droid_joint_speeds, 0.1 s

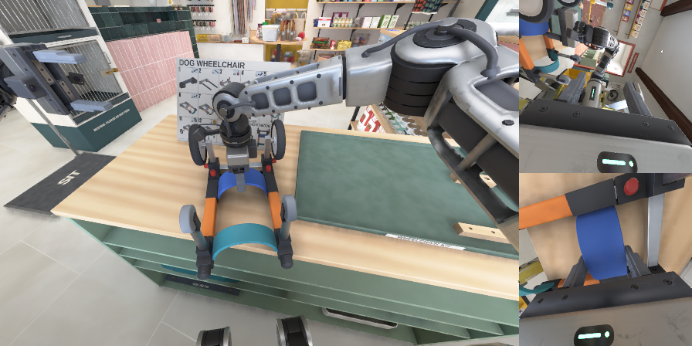R joints 104 8 -113 79 -72 73 -23, 473 -1 59, 1 -1 -100, 100 -1 1, 64. L joints 78 41 -50 42 -25 113 15, 499 253 301, -30 -95 0, 0 0 100, 68. Torso joints 277. Base. Head -7 43. Camera 122 -10 405, 72 -9 -69, -12 -99 0

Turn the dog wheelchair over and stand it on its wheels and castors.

[0.12, 0.03, 0.08, 0.04, 0.07, 0.12, 0.00, 0.51, -0.01, 0.03, 0.01, 0.06, 0.01, -0.02, 0.01, 0.38, 0.000, 0.000, 0.000, 0.00, 0.00, 0.00]
